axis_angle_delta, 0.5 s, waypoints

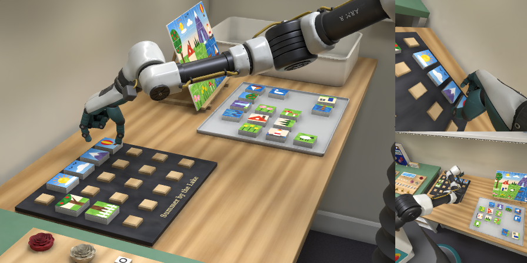R 378 -727 70, -8 -9 -99, 70 -71 1, 36, tips 15 12 124, 15 82 125, 6 44 74, -10 41 65, -22 39 60. Base. Camera 1042 399 686, -59 -69 -42, -77 63 3

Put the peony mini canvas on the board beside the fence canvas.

position: -2.9 1.6 0.0; rotation: -0.30 0.21 0.93 26.0; gripper: 3.6; thumb: 0.0 0.0 0.0; index: 0.0 0.0 0.0; middle: 0.0 0.0 0.0; ring: 0.0 -0.1 0.1; little: 0.0 0.0 0.0
base: 0.0 0.0 -0.1
